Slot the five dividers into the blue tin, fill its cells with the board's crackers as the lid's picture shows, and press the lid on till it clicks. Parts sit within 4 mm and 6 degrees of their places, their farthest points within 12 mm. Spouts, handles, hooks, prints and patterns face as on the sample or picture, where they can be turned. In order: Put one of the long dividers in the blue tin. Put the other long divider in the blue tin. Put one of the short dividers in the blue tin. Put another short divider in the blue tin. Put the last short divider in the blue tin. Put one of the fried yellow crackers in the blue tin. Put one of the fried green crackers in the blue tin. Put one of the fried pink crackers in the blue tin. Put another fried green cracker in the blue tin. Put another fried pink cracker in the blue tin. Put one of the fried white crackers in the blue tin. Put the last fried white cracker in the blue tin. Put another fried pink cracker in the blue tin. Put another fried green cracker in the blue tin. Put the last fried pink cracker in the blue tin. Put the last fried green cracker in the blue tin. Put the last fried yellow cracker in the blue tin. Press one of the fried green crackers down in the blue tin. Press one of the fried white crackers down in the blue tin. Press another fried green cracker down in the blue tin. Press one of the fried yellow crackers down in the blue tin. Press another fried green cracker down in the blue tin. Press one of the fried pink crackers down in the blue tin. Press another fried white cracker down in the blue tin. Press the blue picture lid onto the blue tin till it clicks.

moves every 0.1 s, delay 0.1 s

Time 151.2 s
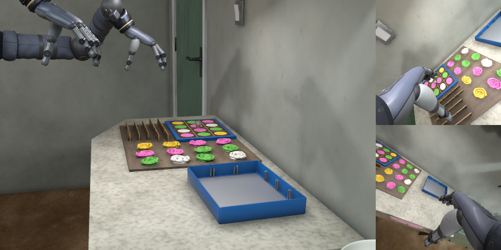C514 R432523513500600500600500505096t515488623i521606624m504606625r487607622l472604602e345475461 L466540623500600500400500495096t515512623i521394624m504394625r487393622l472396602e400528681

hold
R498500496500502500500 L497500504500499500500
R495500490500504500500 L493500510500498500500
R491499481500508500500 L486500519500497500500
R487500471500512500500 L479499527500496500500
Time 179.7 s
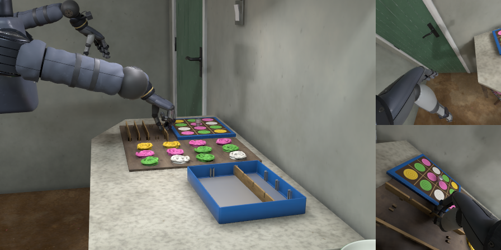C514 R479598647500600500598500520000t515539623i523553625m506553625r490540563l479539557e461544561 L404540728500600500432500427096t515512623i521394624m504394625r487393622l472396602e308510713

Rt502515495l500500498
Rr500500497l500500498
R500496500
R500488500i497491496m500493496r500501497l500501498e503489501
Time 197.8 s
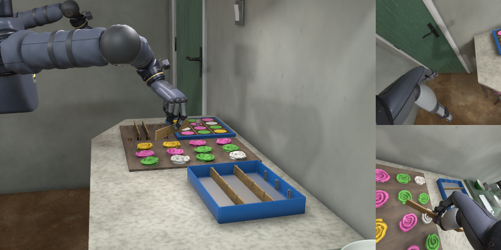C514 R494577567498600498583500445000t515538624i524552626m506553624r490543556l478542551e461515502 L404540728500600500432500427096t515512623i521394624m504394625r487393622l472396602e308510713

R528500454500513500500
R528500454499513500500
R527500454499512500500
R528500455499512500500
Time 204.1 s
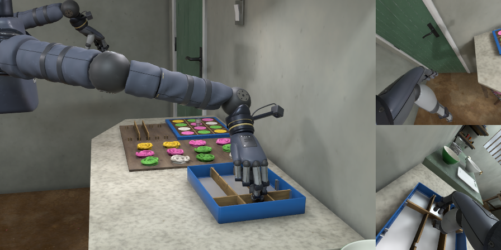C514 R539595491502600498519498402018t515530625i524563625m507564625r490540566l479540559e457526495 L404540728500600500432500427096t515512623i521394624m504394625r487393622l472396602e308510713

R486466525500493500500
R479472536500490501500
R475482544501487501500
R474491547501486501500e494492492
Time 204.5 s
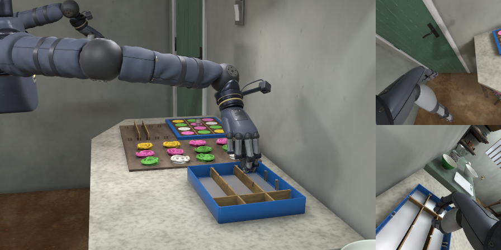C514 R533581503502600499531498405018t515530625i524563625m507564625r490540566l479539560e453520489 L404540728500600500432500427096t515512623i521394624m504394625r487393622l472396602e308510713

R474496548500486501500e498493498
R473499549500486501500
R473500549500486500500
R473500549501486500500
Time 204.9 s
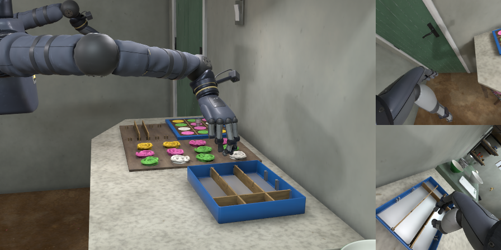C514 R521580525502600499550498414018t515530625i524563625m507564625r490540566l479539560e453518489 L404540728500600500432500427096t515512623i521394624m504394625r487393622l472396602e308511713

R473501548501486501500e507499510
R473501548500486501500e509496514
R474500549500486501500e510496516
R474500549501486501500e511499519
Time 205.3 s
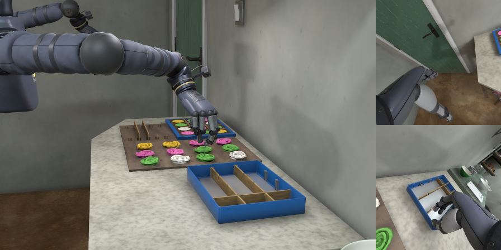C514 R509580546502600499567498426018t515530625i524563625m507564625r490540566l479539560e457517494 L404540728500600500432500427096t515512623i521394624m504394625r487393622l472396602e308510713

R473499549501486501500e511499520
R473500548500486501500e512498524
R473500548500486500500
R473500548500486500500
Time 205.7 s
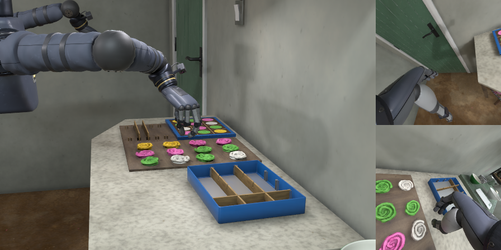C514 R498580567501600500581499442018t515530625i524563625m507564625r490540566l479539560e462517505 L404540728500600500432500427096t515512623i521394624m504394625r487393622l472396602e308511713

R473500548500486501500
R474500548500486501500e510498536
R473500548501486500500e509497538 Le500500500
R473499548501486500500e507500538
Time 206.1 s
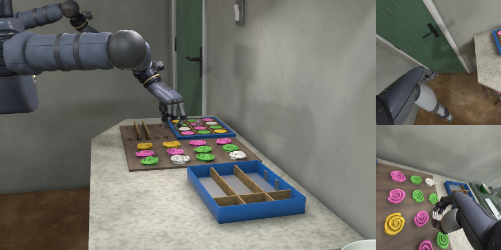C514 R486580588501600500592499460018t515530625i524563625m507564625r490540566l479539560e467517521 L404540728500600500432500427096t515512623i521394624m504394625r487393622l472396602e309511713

R473499548500486501500e505499541
R473500548500486501500
R474500549500486500500
R474500549500486500500
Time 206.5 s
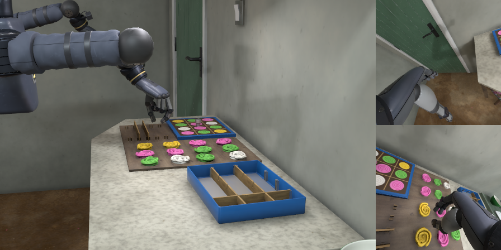C514 R474579609500600500598500481018t515530625i524563625m507564625r490540566l479539560e468517539 L404540728500600500432500427096t515512623i521394624m504394625r487393622l472396602e308511713

R473501548501486500500e496499541
R473501547501486500500
R473503547500486500500
R474507547500486501500
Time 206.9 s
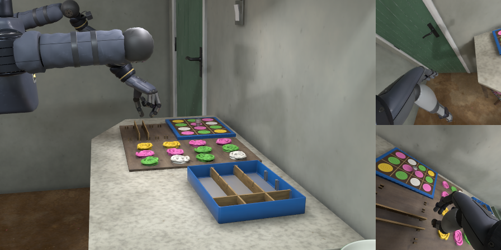C514 R463580630500600500600500502018t515530625i524563625m507564625r490540566l479539560e465518558 L404540728500600500432500427096t515512623i521394624m504394625r487393622l472396602e308511713

R477511541500488500500
R482514533501490500500
R488515521501493500500e493521516
R495513510e497526504
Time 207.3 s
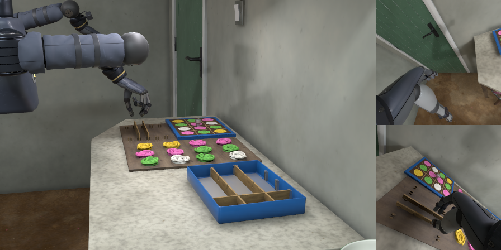C514 R454585647500600500598500519018t515530625i524563625m507564625r490540566l479539560e461524569 L404540728500600500432500427096t515512623i521394624m504394625r487393622l472396602e308511713

R498508503
R500503500
hold
hold
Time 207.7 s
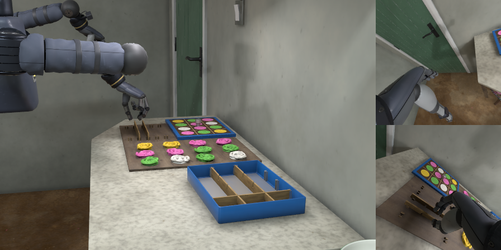C514 R453588648500600500598500520018t515530625i524563625m507564625r490540566l479539560e461528570 L404540728500600500432500427096t515512623i521394624m504394625r487393622l472396602e308510713

R501506500e500510498
R503512501e498523498
R503517501e496528499
R503519501e496526497
